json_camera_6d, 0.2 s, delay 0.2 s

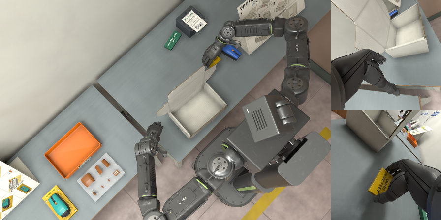R 249 -259 1607, 6 27 96, -73 67 -14, 69, tips 13 0 104, 18 81 105, 4 82 105, -11 82 102, -23 77 91. L -31 120 1434, 7 27 96, -27 93 -24, 78, tips 13 6 105, 18 -85 105, 3 -85 105, -10 -85 103, -23 -84 88. Base. Camera 1540, -7 -27 -96
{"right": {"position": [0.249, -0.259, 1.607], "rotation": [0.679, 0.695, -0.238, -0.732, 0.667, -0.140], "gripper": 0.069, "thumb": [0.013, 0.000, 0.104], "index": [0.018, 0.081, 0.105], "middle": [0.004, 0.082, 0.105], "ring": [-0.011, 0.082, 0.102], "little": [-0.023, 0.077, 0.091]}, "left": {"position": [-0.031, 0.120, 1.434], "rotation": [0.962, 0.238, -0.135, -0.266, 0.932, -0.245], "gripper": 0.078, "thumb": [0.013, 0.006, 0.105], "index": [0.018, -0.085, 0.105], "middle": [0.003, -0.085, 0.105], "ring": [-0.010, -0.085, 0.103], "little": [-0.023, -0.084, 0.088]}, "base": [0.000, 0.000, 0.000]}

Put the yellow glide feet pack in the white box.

{"right": {"position": [0.245, -0.274, 1.553], "rotation": [0.679, 0.693, -0.242, -0.731, 0.668, -0.141], "gripper": 0.054, "thumb": [0.013, 0.022, 0.104], "index": [0.018, 0.069, 0.106], "middle": [0.004, 0.075, 0.105], "ring": [-0.010, 0.080, 0.102], "little": [-0.023, 0.077, 0.091]}, "left": {"position": [-0.031, 0.120, 1.434], "rotation": [0.962, 0.239, -0.135, -0.266, 0.933, -0.245], "gripper": 0.078, "thumb": [0.013, 0.006, 0.105], "index": [0.018, -0.085, 0.105], "middle": [0.003, -0.085, 0.105], "ring": [-0.010, -0.085, 0.103], "little": [-0.023, -0.084, 0.088]}, "base": [0.000, 0.000, 0.000]}
